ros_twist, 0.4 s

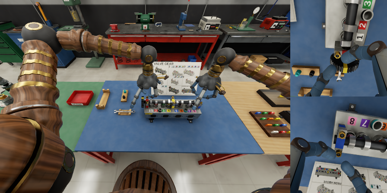R 628 -284 183, 0 0 -100, 45 89 0, 21, tips 0 -20 163, 145 0 158, 0 20 163, -146 0 158. L 565 78 192, 0 0 -100, -51 -86 0, 21, tips 0 20 163, 146 0 157, 0 -20 163, -146 0 157. Base. Head 10 48. Camera 115 13 689, 65 12 -75, 18 -98 0

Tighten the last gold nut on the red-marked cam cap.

right_twist: {linear: {x: 0.000, y: 0.000, z: 0.000}, angular: {x: 0.00, y: 0.00, z: 0.00}}
right_gripper: {position: 0.021}
right_thumb: {thumb_x: 0.000, thumb_y: 0.000, thumb_z: 0.000}
right_index: {index_x: 0.000, index_y: 0.000, index_z: 0.000}
right_middle: {middle_x: 0.000, middle_y: 0.000, middle_z: 0.000}
right_ring: {ring_x: 0.000, ring_y: 0.000, ring_z: 0.000}
left_twist: {linear: {x: 0.002, y: 0.000, z: -0.033}, angular: {x: -0.01, y: 0.01, z: 0.30}}
left_gripper: {position: 0.021}
left_thumb: {thumb_x: 0.000, thumb_y: 0.000, thumb_z: 0.000}
left_index: {index_x: 0.000, index_y: 0.000, index_z: 0.000}
left_middle: {middle_x: 0.000, middle_y: 0.000, middle_z: 0.000}
left_ring: {ring_x: 0.000, ring_y: 0.000, ring_z: 0.000}
cmd_vel: {linear: {x: 0.000, y: 0.000}, angular: {z: 0.000}}
head: {pan: 0.00, tilt: 0.00}
